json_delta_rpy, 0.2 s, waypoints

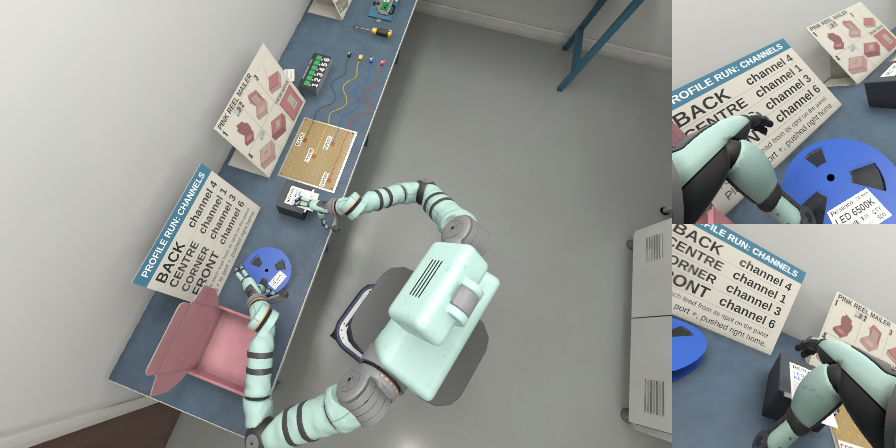R 499 -88 116, 19 36 -91, 97 4 22, 81, tips 13 -31 89, 18 110 90, 3 111 90. L 496 190 117, 21 -36 -91, -97 0 -22, 81, tips 13 31 89, 18 -110 90, 3 -111 91. Base. Camera 170 181 1175, 21 -27 -94, -79 -61 0

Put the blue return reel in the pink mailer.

{"right": {"position": {"x": 8.9, "y": 42.9, "z": -15.1}, "rotation": {"roll": -2.6, "pitch": 4.7, "yaw": 1.9}, "thumb": {"thumb_x": -0.1, "thumb_y": 0.4, "thumb_z": -0.3}, "index": {"index_x": -0.1, "index_y": 0.0, "index_z": -0.1}, "middle": {"middle_x": 0.1, "middle_y": 0.0, "middle_z": -0.1}}, "left": {"position": {"x": 6.8, "y": 10.5, "z": -14.8}, "rotation": {"roll": 2.7, "pitch": 4.9, "yaw": -0.4}, "thumb": {"thumb_x": -0.1, "thumb_y": -0.5, "thumb_z": 0.3}, "index": {"index_x": -0.1, "index_y": 0.1, "index_z": 0.1}, "middle": {"middle_x": 0.1, "middle_y": 0.2, "middle_z": 0.2}}}
